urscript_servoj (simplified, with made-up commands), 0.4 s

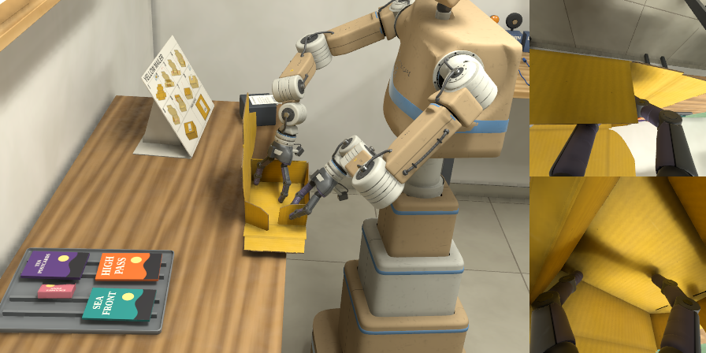R joints 68 8 -94 75 -59 -29 25, 434 -52 17, 27 18 -95, -54 84 0, 102, tips 0 -60 145, 0 59 145. L joints 47 20 -99 108 0 -91 14, 384 108 44, 69 7 -72, -11 99 -1, 0, tips 0 21 145, 0 7 143. Torso joints 558. Base. Camera 596 1700 1048, -7 -87 -49, -100 7 3
right: servoj([1.1796, 0.1413, -1.6361, 1.3080, -1.0283, -0.5066, 0.4322])
right: rq_move(48)
right: set_thumb([0.000, -0.060, 0.145])
right: set_index([0.000, 0.059, 0.145])
left: servoj([0.8186, 0.3541, -1.7355, 1.8831, -0.0066, -1.5957, 0.2444])
left: rq_move(255)
left: set_thumb([0.000, 0.021, 0.145])
left: set_index([0.000, 0.007, 0.143])
set_torso([0.558])
set_base([0.000, 0.000, 0.0000])

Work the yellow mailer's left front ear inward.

right: servoj([1.1638, 0.1346, -1.6532, 1.2766, -1.0016, -0.4949, 0.3975])
right: rq_move(79)
right: set_thumb([0.000, -0.055, 0.146])
right: set_index([0.000, 0.058, 0.148])
left: servoj([0.9543, 0.5021, -1.8542, 2.0066, -0.0060, -1.3562, 0.3061])
left: rq_move(241)
left: set_thumb([0.000, 0.026, 0.145])
left: set_index([0.000, 0.002, 0.143])
